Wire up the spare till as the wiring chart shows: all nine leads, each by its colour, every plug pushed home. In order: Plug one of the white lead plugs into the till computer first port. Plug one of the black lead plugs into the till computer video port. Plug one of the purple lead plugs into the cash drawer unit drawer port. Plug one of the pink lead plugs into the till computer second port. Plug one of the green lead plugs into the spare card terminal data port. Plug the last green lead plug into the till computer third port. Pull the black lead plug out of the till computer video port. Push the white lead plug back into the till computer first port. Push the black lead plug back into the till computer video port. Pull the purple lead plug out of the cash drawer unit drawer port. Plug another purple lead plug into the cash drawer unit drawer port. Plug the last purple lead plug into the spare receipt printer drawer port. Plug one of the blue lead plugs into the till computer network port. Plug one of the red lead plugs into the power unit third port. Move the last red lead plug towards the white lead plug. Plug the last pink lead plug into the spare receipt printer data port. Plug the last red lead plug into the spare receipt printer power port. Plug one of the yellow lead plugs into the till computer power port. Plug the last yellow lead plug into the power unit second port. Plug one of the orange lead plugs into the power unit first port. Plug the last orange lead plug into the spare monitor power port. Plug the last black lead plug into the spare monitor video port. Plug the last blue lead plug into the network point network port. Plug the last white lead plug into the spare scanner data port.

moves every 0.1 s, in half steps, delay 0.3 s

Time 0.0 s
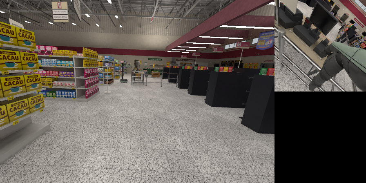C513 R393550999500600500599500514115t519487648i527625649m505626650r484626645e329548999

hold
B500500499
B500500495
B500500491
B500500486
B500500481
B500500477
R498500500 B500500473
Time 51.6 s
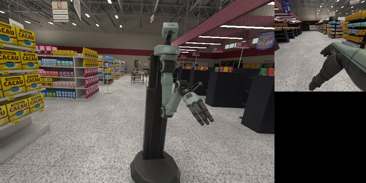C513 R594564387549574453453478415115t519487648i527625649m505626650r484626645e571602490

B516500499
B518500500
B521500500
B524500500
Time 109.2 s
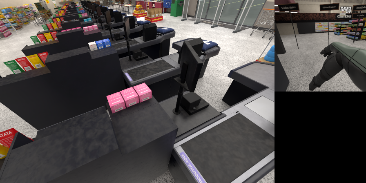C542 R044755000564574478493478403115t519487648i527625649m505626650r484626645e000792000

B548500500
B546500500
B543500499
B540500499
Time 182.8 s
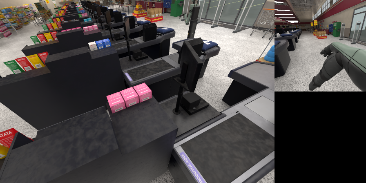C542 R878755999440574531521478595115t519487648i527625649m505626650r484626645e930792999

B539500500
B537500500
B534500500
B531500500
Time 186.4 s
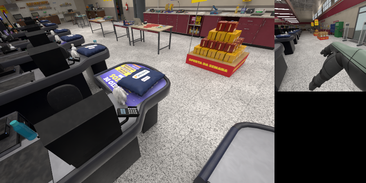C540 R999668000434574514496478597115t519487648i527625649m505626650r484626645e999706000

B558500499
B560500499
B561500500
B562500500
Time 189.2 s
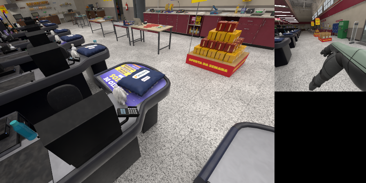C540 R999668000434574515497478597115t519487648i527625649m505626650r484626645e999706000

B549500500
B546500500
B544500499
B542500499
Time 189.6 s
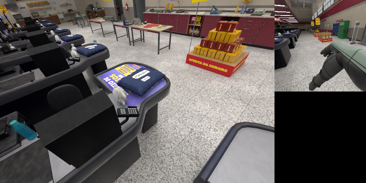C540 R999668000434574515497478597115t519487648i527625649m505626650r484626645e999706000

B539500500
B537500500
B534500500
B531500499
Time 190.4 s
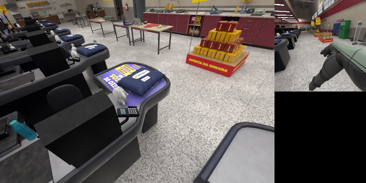C540 R999668000434574515498478597115t519487648i527625649m505626650r484626645e999706000

B517500500
B514500500
B512500500
B509500500
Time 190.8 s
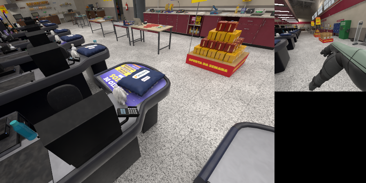C540 R999668000434574515498478597115t519487648i527625649m505626650r484626645e999706000

B505500500
hold
B501500500
B504500500
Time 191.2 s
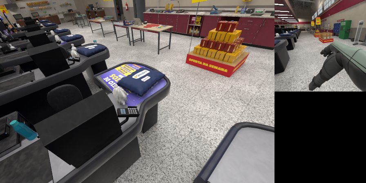C540 R999668000434574515498478597115t519487648i527625649m505626650r484626645e999706000

B507500500
B510500500
B513500500
B516500500
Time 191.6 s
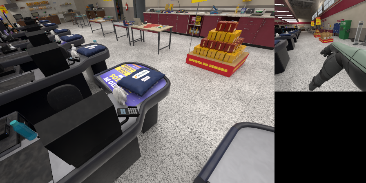C540 R999668000434574515498477597115t519487648i527625649m505626650r484626645e999706000

B519500500
B522500500
B525500500
B528500500
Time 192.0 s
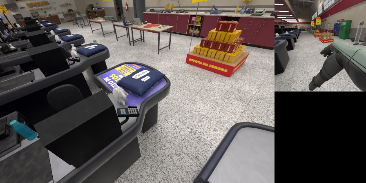C540 R999668000434574515498478597115t519487648i527625649m505626650r484626645e999706000

B531500501
B533500501
B535500500
B538500500
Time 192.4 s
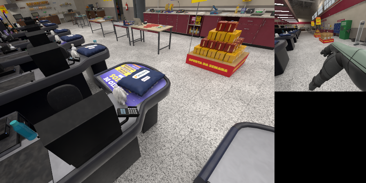C540 R999668000434574515498478597115t519487648i527625649m505626650r484626645e999706000

B541500500
B543500500
B545500500
B548500500
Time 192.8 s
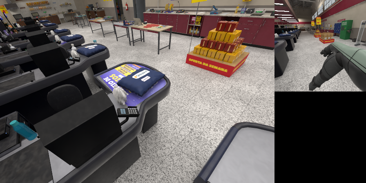C540 R999668000434574515498478597115t519487648i527625649m505626650r484626645e999706000

B550500501
B552500501
B553500500
B555500500
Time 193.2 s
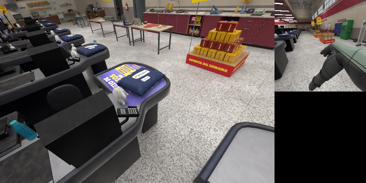C540 R999668000434574515498478597115t519487648i527625649m505626650r484626645e999706000

B557500500
B559500501
B560500501
B561500500
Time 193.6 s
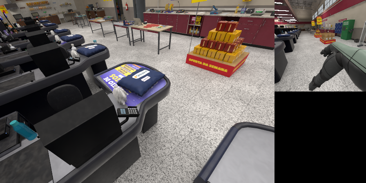C540 R999668000434574515497478597115t519487648i527625649m505626650r484626645e999706000

B563500500
B564500501
B564500501
B565500500
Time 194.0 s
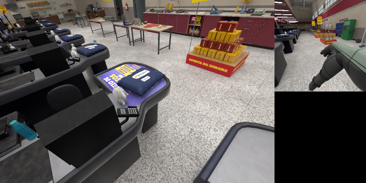C540 R999668000434574515497478597115t519487648i527625649m505626650r484626645e999706000

B566500500
B566500500
B566500501
B567500501
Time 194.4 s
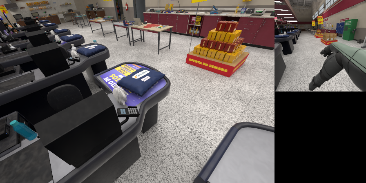C540 R999668000434574515497478597115t519487648i527625649m505626650r484626645e999706000

B567500500
B567500500
B567500501
B567500501
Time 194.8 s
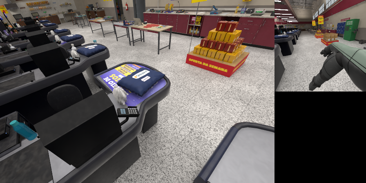C540 R999668000434574515497478597115t519487648i527625649m505626650r484626645e999706000

B566500500
B565500500
B564500500
B564500501
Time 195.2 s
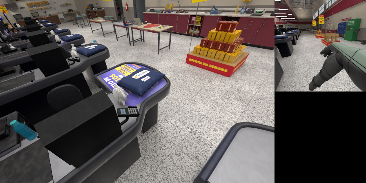C540 R999668000434574515497478597115t519487648i527625649m505626650r484626645e999706000

B563500501
B562500500
B560500500
B559500501
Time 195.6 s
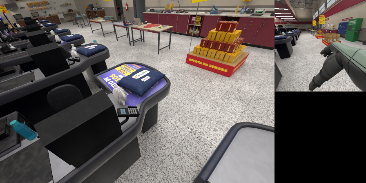C540 R999668000434574515497478597115t519487648i527625649m505626650r484626645e999706000

B558500501
B556500500
B554500500
B552500500
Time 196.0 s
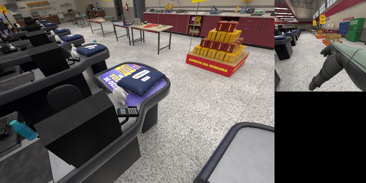C540 R999668000434574515497478597115t519487648i527625649m505626650r484626645e999706000

B550500500
B548500500
B546500501
B544500501
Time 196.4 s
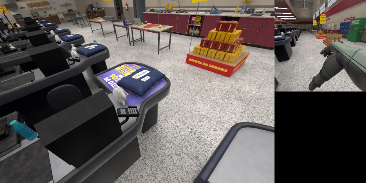C540 R999668000434574515497478597115t519487648i527625649m505626650r484626645e999706000

B542500500
B539500500
B537500500
B534500500
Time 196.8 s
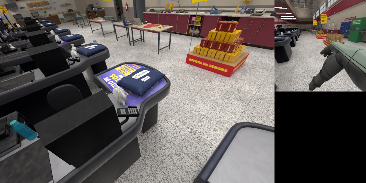C540 R999668000434574514496478597115t519487648i527625649m505626650r484626645e999706000

B531500500
B528500500
B526500500
B523500501
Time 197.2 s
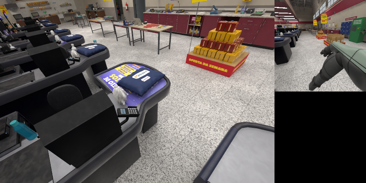C540 R999668000434574514496478597115t519487648i527625649m505626650r484626645e999706000

B520500501
B517500500
B514500500
B511500500
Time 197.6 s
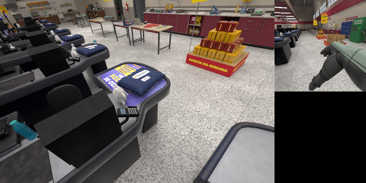C540 R999668000434574514496478597115t519487648i527625649m505626650r484626645e999706000

B508500500
B505500500
hold
hold
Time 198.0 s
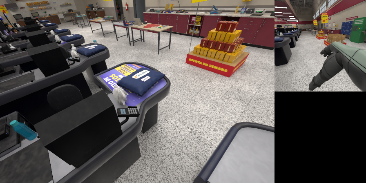C540 R999668000434574514496478597115t519487648i527625649m505626650r484626645e999706000

hold
B503500498
B513500491
B527500481
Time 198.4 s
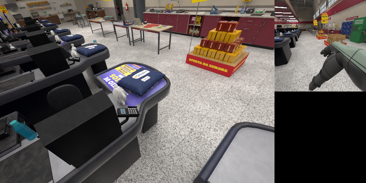C540 R999668000434574514496478597115t519487648i527625649m505626650r484626645e999706000

B538499472
R497506510 B544499467
B545499468
R502498499 B540499471
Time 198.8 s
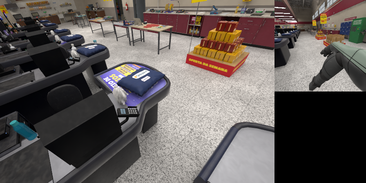C540 R999668000434573517499477597115t519487648i527625649m505626650r484626645e999706000

B529499477
B515500488
R503496493 B507500499
B509500504
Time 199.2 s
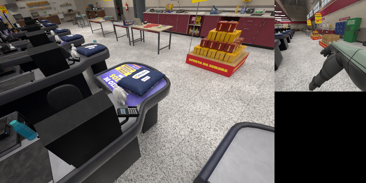C540 R999669000436574522508478597115t519487648i527625649m505626650r484626645e999706000

B518500506
B527500508
B535500511
B542500513
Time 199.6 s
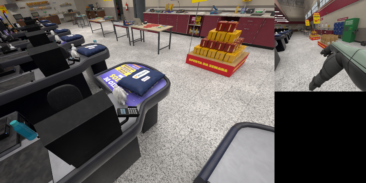C540 R999668000436573524510477597115t519487648i527625649m505626650r484626645e999706000

B548500514
B553501516
B557501518
B559501516
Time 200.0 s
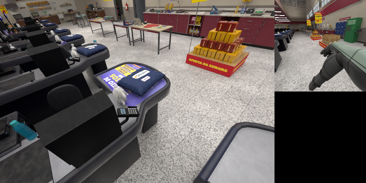C540 R999668000436574522507478597115t519487648i527625649m505626650r484626645e999706000

B560501516
B559501517
B556501516
B552501515
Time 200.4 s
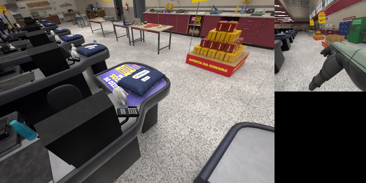C540 R999668000435574518502478597115t519487648i527625649m505626650r484626645e999706000

B548501513
B543500511
B535500509
B527500509
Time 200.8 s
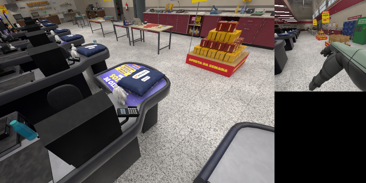C540 R999668000434574515497478597115t519487648i527625649m505626650r484626645e999706000

R502498496 B518500506
B509500503
hold
B502500500
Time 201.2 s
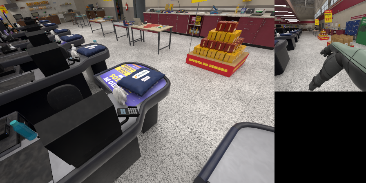C540 R999669000434574513494478597115t519487648i527625649m505626650r484626645e999706000

B506500500
B509500500
B512500500
B515500500
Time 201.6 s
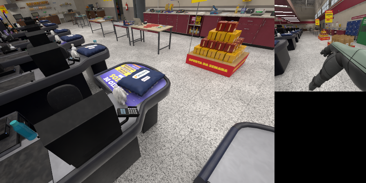C540 R999668000433574513494478597115t519487648i527625649m505626650r484626645e999706000

B518500500
B520500500
B523500501
B526500501
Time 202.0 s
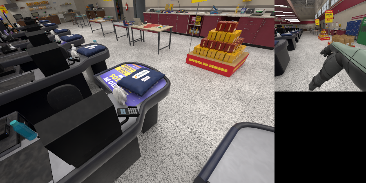C540 R999668000434574513494478597115t519487648i527625649m505626650r484626645e999706000

B529500501
B531500501
B534500501
B537500501
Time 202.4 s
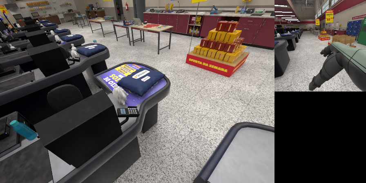C540 R999668000433574513494478597115t519487648i527625649m505626650r484626645e999706000

B539500501
B541500501
B544500501
B546500501
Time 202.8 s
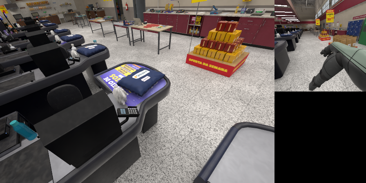C540 R999668000433574512493478597115t519487648i527625649m505626650r484626645e999706000

B548500501
B550500501
B552500501
B553500501
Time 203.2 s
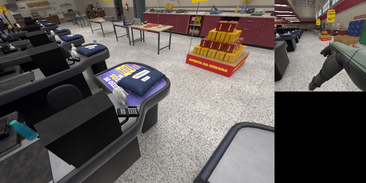C540 R999668000433574512493478597115t519487648i527625649m505626650r484626645e999706000

B555500501
B557500501
B559500502
B560500502
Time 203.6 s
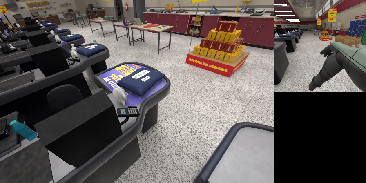C540 R999668000433574512493478597115t519487648i527625649m505626650r484626645e999706000

B561500502
B563500501
B564500501
B564500502
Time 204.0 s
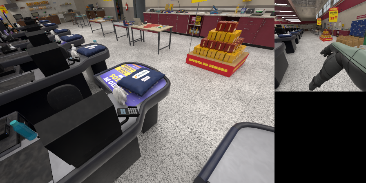C540 R999668000433574512492478597115t519487648i527625649m505626650r484626645e999706000

B565500502
B566500501
B566500501
B567500502
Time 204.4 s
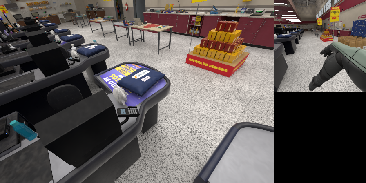C540 R999668000433574511492478597115t519487648i527625649m505626650r484626645e999706000

B567500502
B567500502
B567500502
B567500502
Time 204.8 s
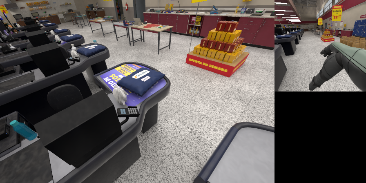C540 R999668000433574511492478597115t519487648i527625649m505626650r484626645e999706000

B567500501
B567500501
B566500502
B565500502
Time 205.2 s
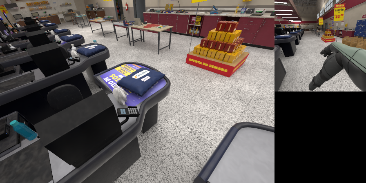C540 R999668000433574511491478597115t519487648i527625649m505626650r484626645e999706000

B564500502
B563500501
B562500501
B562500501
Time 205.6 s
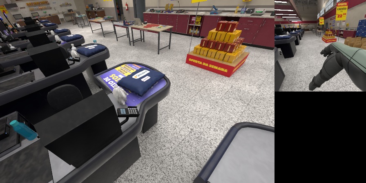C540 R999668000433574510491478597115t519487648i527625649m505626650r484626645e999706000

B561500502
B559500502
B557500501
B555500501
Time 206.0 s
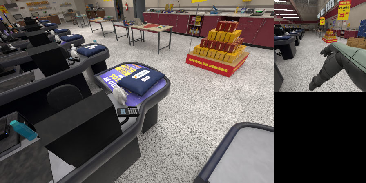C540 R999668003433574510490478597115t519487648i527625649m505626650r484626645e999706000

B554500501
B552500502
B550500502
B548500501
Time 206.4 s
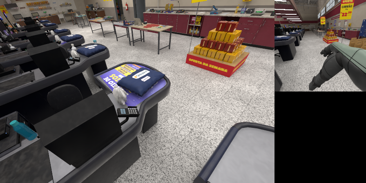C540 R999668022433574510490478597115t519487648i527625649m505626650r484626645e999706000

B546500501
B544500501
B542500501
B539500501
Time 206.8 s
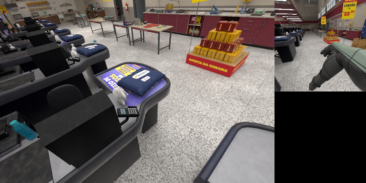C540 R999668039433574510489478597115t519487648i527625649m505626650r484626645e999706000

B537500501
B534500501
B531500500
B529500500
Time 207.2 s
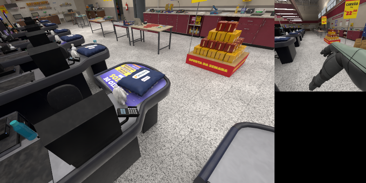C540 R999668053433574509489478597115t519487648i527625649m505626650r484626645e999706000

B527500501
B524500501
B521500500
B518500500
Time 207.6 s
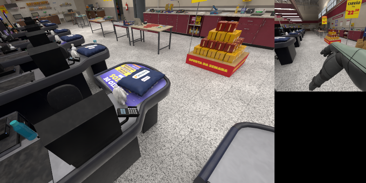C540 R999668063433574509489478597115t519487648i527625649m505626650r484626645e999706000

B515500500
B512500500
B509500500
B506500500
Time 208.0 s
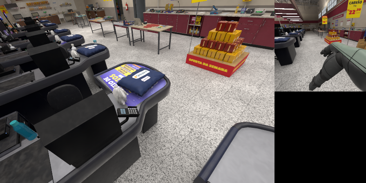C540 R999668070433574509489478597115t519487648i527625649m505626650r484626645e999706000

B504500500
hold
B502500499
B505500499
